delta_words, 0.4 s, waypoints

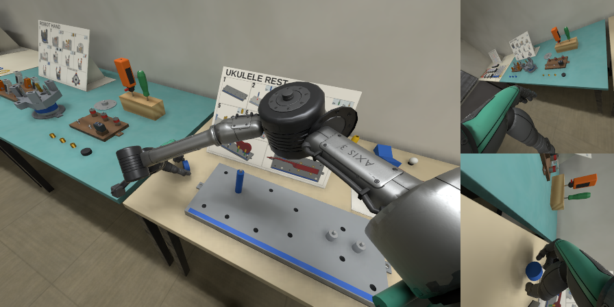R -132 450 419, 60 75 29, -44 1 90, 33, tips 15 14 124, 15 80 126, 6 44 74, -10 41 66, -21 39 60. L -527 149 139, 1 100 0, 34 0 -94, 96, tips 15 12 123, 21 -106 124, 4 -106 125, -13 -107 122, -28 -104 102. Base. Head -20 36. Camera 474, 3 68 73, 100 -4 0

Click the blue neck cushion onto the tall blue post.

R right 0 close 8t500505500i500492500m500500500r500500499l500500500 L right 0 tipaway 0 B500500501 E503501
